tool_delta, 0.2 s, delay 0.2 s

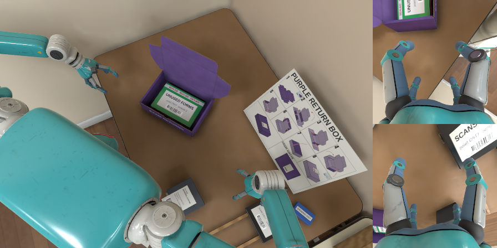R 237 905 61, 0 100 0, -84 0 -55, 126, tips 0 -73 123, 72 0 123, 0 73 123, -72 0 123. L -346 860 491, 50 86 -13, 13 -23 -97, 100, tips 0 57 123, 57 0 124, 0 -56 123, -56 0 123. Base. Camera 1018, -1 94 33, 100 1 0

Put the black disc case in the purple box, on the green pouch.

R600494502500500511500t500500500i500500500m500499500r500500500 L500500500500500500501t500500500i500500500m500500500r500500500 B500500500
